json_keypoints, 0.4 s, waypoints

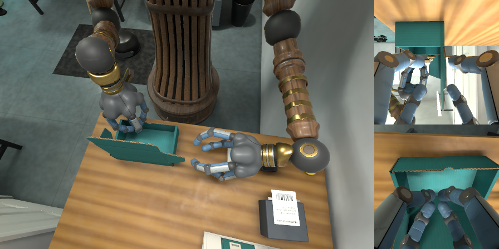R 668 -14 927, 21 10 -97, 65 73 22, 14, tips 0 -16 179, 16 0 179, 0 17 179, -17 0 179. L 742 236 955, 3 -89 -46, 70 35 -62, 65, tips 0 42 179, 42 0 178, 0 -42 179, -42 0 179. Base. Camera 881 234 1531, -38 -10 -92, -17 98 -4
{"right": {"points": [642.3, -26.0, 1043.8, 656.8, -26.2, 923.5, 679.0, -1.6, 930.9], "thumb": [0.0, -16.5, 179.0], "index": [16.5, 0.3, 179.1], "middle": [-0.2, 17.1, 179.4], "ring": [-16.7, -0.2, 178.6]}, "left": {"points": [738.3, 342.1, 1009.8, 771.9, 250.3, 928.3, 712.6, 220.8, 981.1], "thumb": [0.0, 42.2, 179.0], "index": [42.1, -0.3, 178.5], "middle": [-0.1, -42.1, 178.6], "ring": [-42.0, -0.1, 178.6]}, "base": [0.0, 0.0, 0.000]}

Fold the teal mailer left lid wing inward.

{"right": {"points": [683.7, -5.2, 993.4, 705.1, -10.4, 874.2, 726.9, 14.2, 881.8], "thumb": [0.0, -16.4, 179.0], "index": [16.4, 0.2, 179.1], "middle": [-0.2, 17.0, 179.4], "ring": [-17.2, -0.2, 178.8]}, "left": {"points": [780.7, 344.2, 1009.1, 814.7, 253.1, 927.0, 755.5, 223.0, 979.9], "thumb": [0.0, 42.6, 178.8], "index": [42.2, -0.3, 178.4], "middle": [-0.1, -42.2, 178.5], "ring": [-42.1, -0.1, 178.6]}}
